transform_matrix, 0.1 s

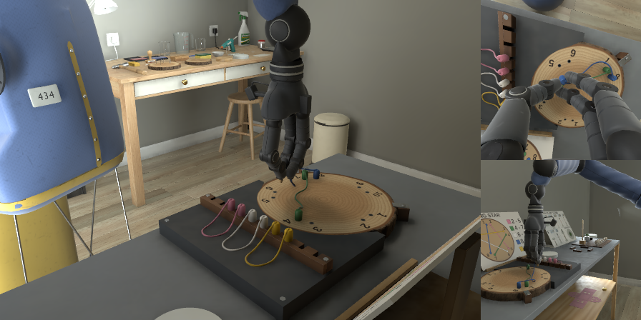R 687 41 71, -1 4 -100, 20 98 4, 0, tips 0 -10 175, 15 16 179, -15 0 174. Camera 958 -666 397, -43 82 -38, 89 46 -1
matrix: -0.979 0.202 -0.007 0.687 0.202 0.978 0.043 0.041 0.016 0.040 -0.999 0.071; gripper: 0.000; thumb: 0.000 -0.010 0.175; index: 0.015 0.016 0.179; middle: -0.015 0.000 0.174

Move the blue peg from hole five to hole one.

matrix: -0.984 0.177 -0.020 0.735 0.176 0.983 0.059 0.046 0.030 0.055 -0.998 0.088; thumb: 0.000 0.011 0.164; index: 0.015 -0.007 0.169; middle: -0.015 -0.009 0.170
